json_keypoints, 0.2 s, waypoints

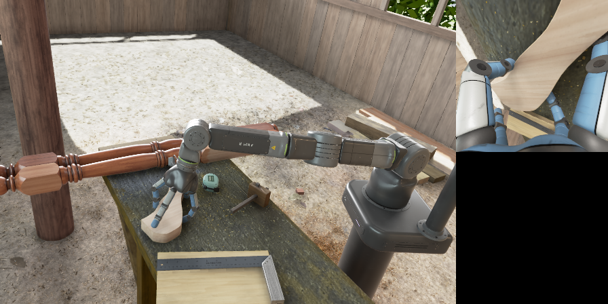R 755 146 852, 24 16 -96, -90 41 -15, 76, tips 0 -47 146, 110 1 133, 1 45 146, -106 0 136. Camera 725 1014 1592, -11 -85 -51, -99 6 12
{"arm": {"points": [727.1, 127.2, 966.7, 798.4, 126.8, 859.0, 712.1, 165.7, 844.3], "thumb": [0.0, -46.5, 146.3], "index": [110.0, 1.3, 133.0], "middle": [0.7, 45.2, 146.0], "ring": [-106.4, -0.5, 136.2]}}

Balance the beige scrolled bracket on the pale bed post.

{"arm": {"points": [724.1, 127.1, 988.7, 789.4, 129.8, 880.1, 716.1, 162.8, 867.3], "thumb": [0.0, -20.4, 138.4], "index": [104.1, 0.3, 137.9], "middle": [-0.2, 10.8, 134.2], "ring": [-102.2, -0.5, 139.2]}}
